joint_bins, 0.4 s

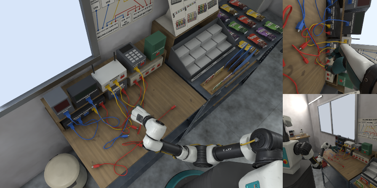R joints 26 1 98 -41 -83 -15, 514 -376 948, -13 -70 -71, 98 -18 0, 13, tips 15 27 124, 15 67 125, 7 44 74, -10 40 66, -21 39 59. Torso joints 332. Base. Camera 502 108 1967, 2 -51 -86, -99 -12 5

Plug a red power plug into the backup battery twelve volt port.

117 127 114 116 135 158 35 128 128 128 128 128 128 128 128 128 128 128 128 128 128 128 128 128 128 128
